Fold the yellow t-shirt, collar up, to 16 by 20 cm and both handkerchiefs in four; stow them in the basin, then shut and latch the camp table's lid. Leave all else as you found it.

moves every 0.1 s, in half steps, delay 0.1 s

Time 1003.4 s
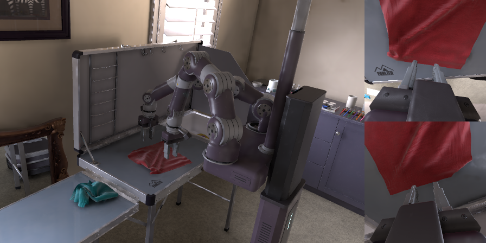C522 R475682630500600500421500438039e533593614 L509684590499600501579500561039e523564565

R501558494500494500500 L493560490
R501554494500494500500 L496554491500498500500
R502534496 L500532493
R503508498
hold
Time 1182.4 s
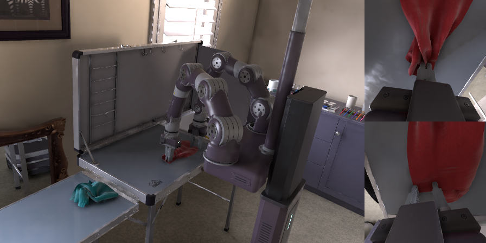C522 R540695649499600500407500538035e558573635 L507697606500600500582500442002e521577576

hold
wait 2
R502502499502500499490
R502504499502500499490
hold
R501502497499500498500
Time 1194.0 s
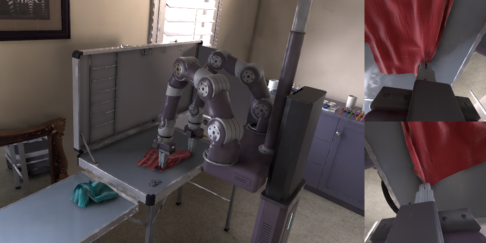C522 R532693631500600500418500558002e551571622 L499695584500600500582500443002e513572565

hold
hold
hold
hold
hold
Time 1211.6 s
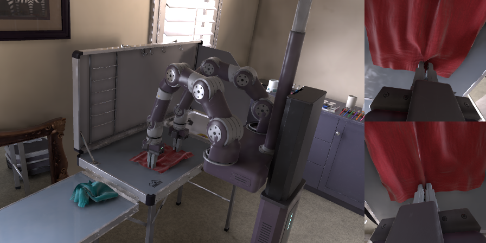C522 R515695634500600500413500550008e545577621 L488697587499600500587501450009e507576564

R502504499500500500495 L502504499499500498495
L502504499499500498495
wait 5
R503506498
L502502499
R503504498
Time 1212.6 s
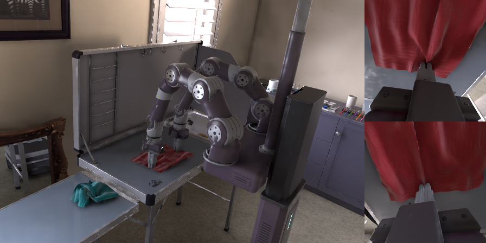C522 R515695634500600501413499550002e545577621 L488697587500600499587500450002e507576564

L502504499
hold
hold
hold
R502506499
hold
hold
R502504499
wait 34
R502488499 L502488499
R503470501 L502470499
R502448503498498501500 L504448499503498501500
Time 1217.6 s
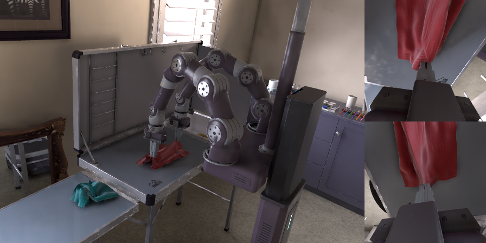C522 R514677636500600499411500545002e553563619 L489679587500600501589501455002e515560558

R497438527500476500500 L538438510500476500500
R496440529500474500500 L547442512499476498500
R495450532502474499500 L551450514499474498500
R497460534502476499500 L553458517499474498500
R499474530500474500500 L554472519499474498500
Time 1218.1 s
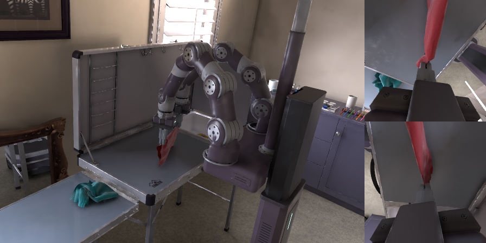C522 R513662644500600500403500523002e558557620 L500663590499600501597501476002e526550554

R500482529500472500500 L555482520499472498500
R502488528500472500500 L555486523499472498500
R504488527500472500500 L557488526502472499500
R503488525500472500500 L558490528502472499500
R505490525501472502500 L562492530499470498500
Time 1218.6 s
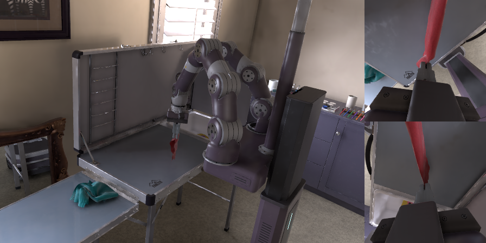C522 R513657652500600499400500497002e559557624 L515659596499600501600501502002e535548555

R505494525501474502500 L564494533499470498500
R507496524502474499500 L564494533502472499500
R506496520502476499500 L555496530502478499500
R505496514501482502500 L542498522502484499500
L525500512501490497500
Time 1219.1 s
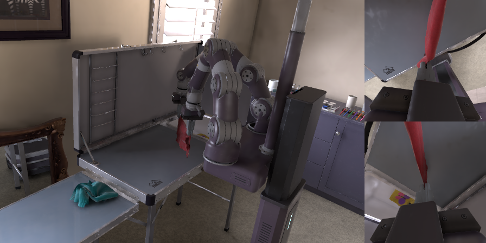C522 R515656658500600499404500474002e560558627 L531657605499600500597501526002e542548559

R503498501500498500500
L502500499500500500500
R501498497
hold
L501498497
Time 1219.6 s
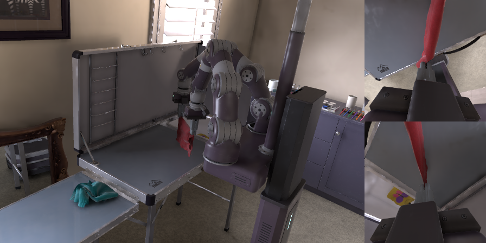C522 R515656659500600499404500472002e560558627 L533658606500600500596500528002e542549560

hold
L499498496
hold
hold
hold
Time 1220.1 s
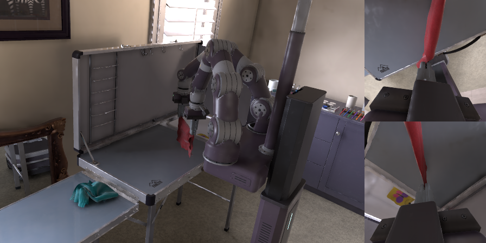C522 R515656659500600499404500472002e560558627 L532658605500600500596500528002e542548559

L501498497
hold
hold
hold
hold
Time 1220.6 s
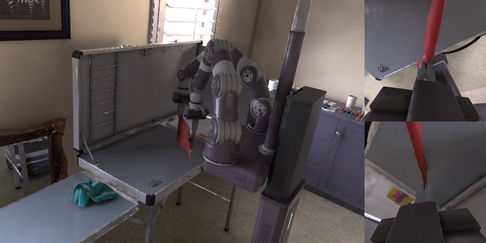C522 R515656659500600499404500472002e560558627 L532658605500600500596500528002e542548559

hold
hold
hold
R511502505500496500500 L520504508500496500500
R521506510500492500500 L541508518500492500500
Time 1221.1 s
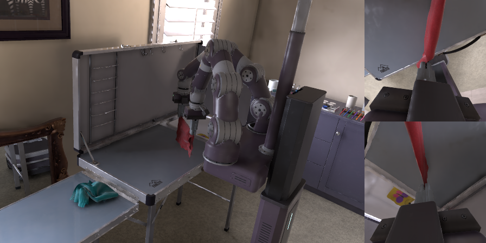C522 R515656659500600499404500471002e561558627 L533658606500600500596500529002e543549560

R527512511500490500500 L553514524500490500500
R524516510502488499500 L553518524500488500500
R517522508502488499500 L541522520502486499500
R508522502501488502500 L525524512502488499500
R494524495501490502500 L506526501502490499500
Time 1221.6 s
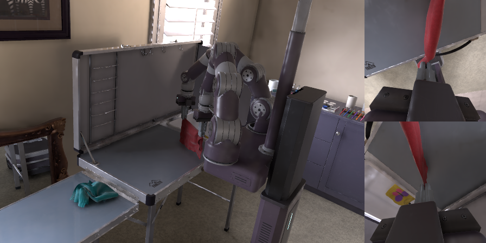C522 R521661662500600499408500462002e562560630 L545663612500600500592500539002e548553566

R483526490502494499500 L489526491
R469528483 L471528483
R460528477 L458530478
R460530477 L457530476500498500500
R461530478 L461530478
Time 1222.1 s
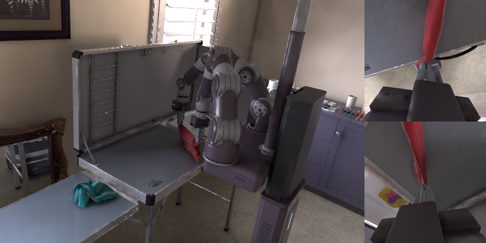C522 R513669659501600500409501458002e554567629 L539671609500600500591500542002e543557569

R462530480 L464530479
R462530480 L462532477
R462530480 L462530480
R462532480 L462530480
R465532481 L462532480
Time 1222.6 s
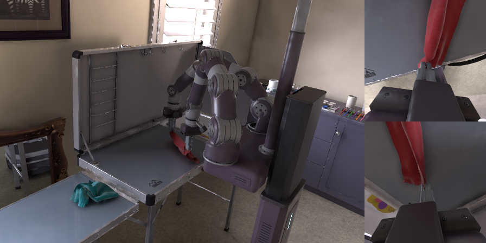C522 R503678654501600500409501458002e547577628 L528680604501600500591499542002e536562570

R465532481 L465532481
R462530480 L465532481
R462530480 L464530479
R462528480 L461528478
R461526478 L459524480
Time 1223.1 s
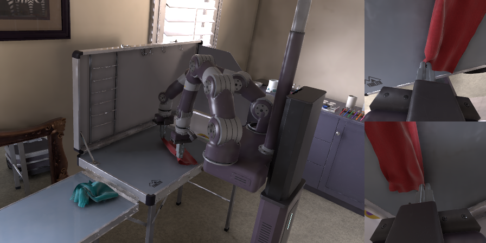C522 R492687649501600500409501458002e540588625 L518689599501600500591500542002e527568571

R458524478 L458524478
R459522480 L460522477
R466516482 L466516482
R475512485 L475512485
R487506492 L487506492
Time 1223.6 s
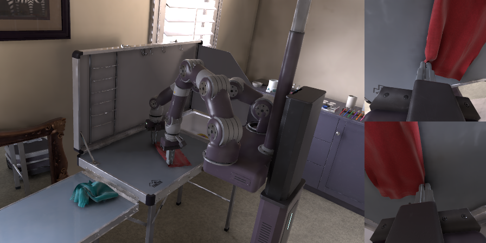C522 R481693644501600500409501458002e535599622 L507695594500600500591499542002e519573570

hold
L502498499
hold
L502498499
hold
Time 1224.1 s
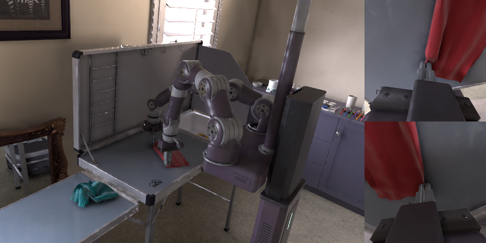C522 R480694643501600500409501458002e535600622 L506696593500600500591500542002e519573570

hold
L503498501
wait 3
R502498499499500503515 L499498498500502500515
R499494498499498503537 L496496498500502500537
R495476496 L492478496
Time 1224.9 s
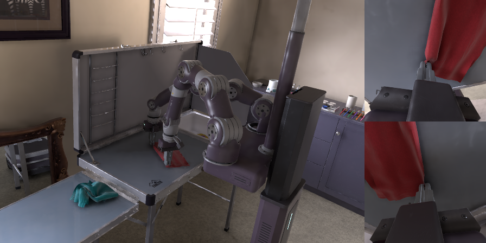C522 R480694643500600500409500458026e535599622 L505695594500600500591500542026e519573570

R491458494500500500514 L491460494500500500514
R497446495 L497446495
R504440499500500500516 L503440498500500500516
R516442506 L516442506
R528446512500500500516 L528448512500500500516
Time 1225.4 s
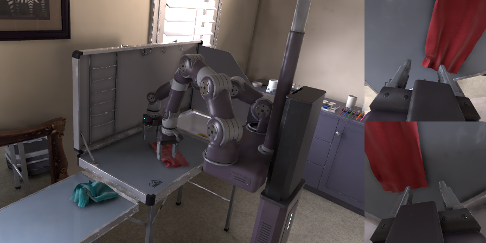C522 R480681643499600500409499458069e537589621 L505683593500600500591500542069e522563564

R544452518 L542454519
R554458521500500500509 L553458524500500500509
R552468523 L552468523
R544478518 L541478518
R524488510 L524488510
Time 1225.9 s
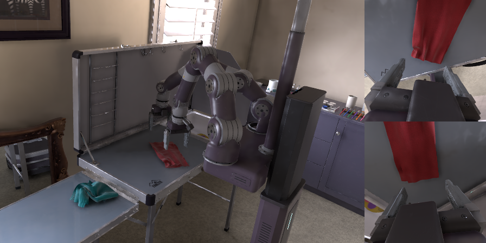C522 R491671649498600500409498458094e545575624 L516673598499600500591500542094e532556563

R508496502501500497500
hold
hold
L501516497500502500493
L498534497500504500480
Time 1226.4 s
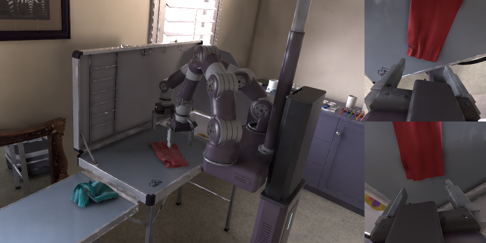C522 R493670649499600500409500458094e545574624 L518672599500600500591500541094e532557564

L495552496500508500500
L495562496500510500491
L498566497500508500500
L501566497500506500500
L501556497
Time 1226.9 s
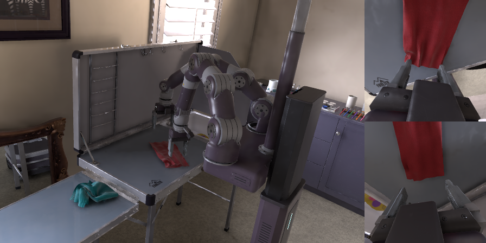C522 R493670650499600500409500458094e545574624 L517688599501600499594500535065e528569572

L501540497
L502520499
hold
L502498499503500501497
L501498497
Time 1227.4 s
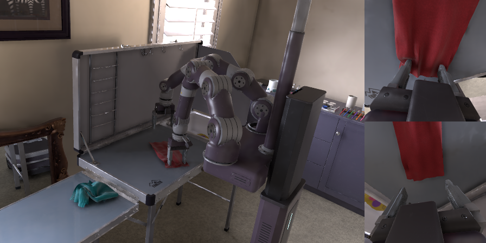C522 R493670649499600500409500458094e545574624 L517696599500600500594500534064e527573574

L501498497500500500500
hold
hold
hold
L502500499500500500503
L500502500500500500503
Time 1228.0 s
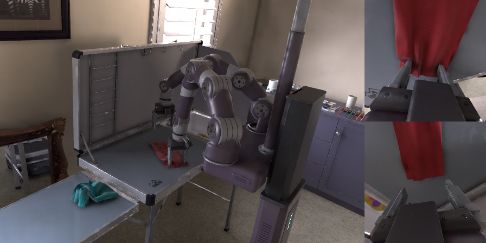C522 R493670649499600500409500458094e545574624 L517696599500600500594500534063e527573574

L500502500500500500497
L501502497
L501502497
L502502499
hold
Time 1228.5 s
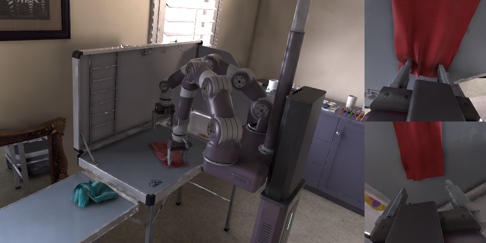C522 R493670649499600500409500458094e545574624 L517697599501600500594500534062e526574575

hold
hold
L501500497500500500503
hold
L502500499500500500497
hold
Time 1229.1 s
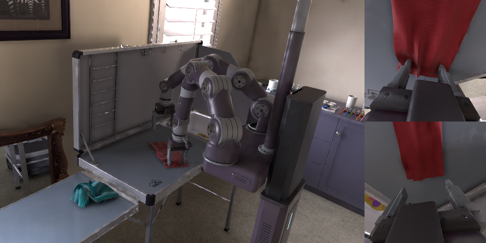C522 R493670649499600500409500458094e545574624 L517697599500600500594500534065e527574575

hold
L501502497500500500508
hold
hold
L502500499
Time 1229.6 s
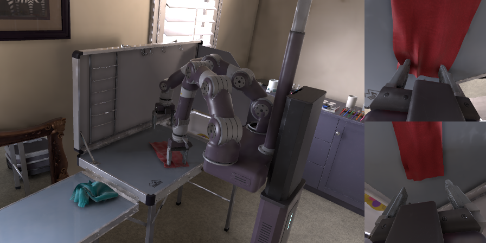C522 R493670649499600500409500458094e545574624 L517697599500600500594500534070e527574575

L502500499500500500506
hold
hold
L501502497
L501502497500500500507
hold
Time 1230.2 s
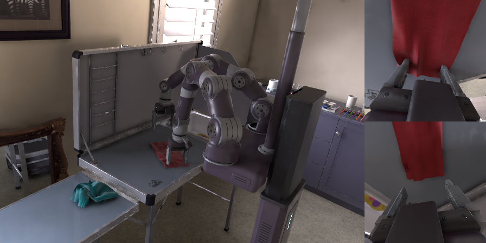C522 R493670649499600500409500458094e545574624 L517697599500600500594500534082e527574575

hold
hold
L502500499500500500506
hold
L502502499502500499506
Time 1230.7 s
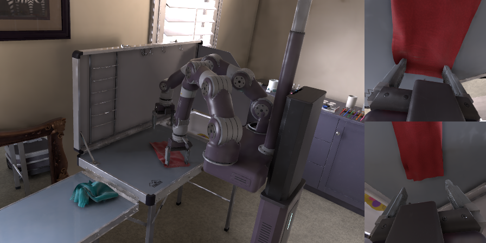C522 R493670649499600500409500458094e545574624 L517697599500600499594500534088e527574575

hold
L501502497
L501502497500500500500
hold
hold
